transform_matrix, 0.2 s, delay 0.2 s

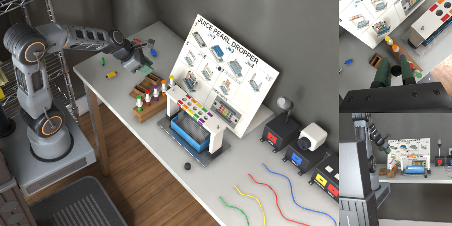R 477 4 218, 58 -28 -76, -44 -90 0, 23. Base. Camera -122 -1059 1471, 34 52 -78, 84 -55 0
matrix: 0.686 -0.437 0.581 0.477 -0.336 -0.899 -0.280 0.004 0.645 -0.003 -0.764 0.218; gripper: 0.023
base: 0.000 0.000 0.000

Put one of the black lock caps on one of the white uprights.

matrix: 0.664 -0.494 0.562 0.516 -0.378 -0.870 -0.317 -0.082 0.645 -0.002 -0.764 0.227; gripper: 0.000
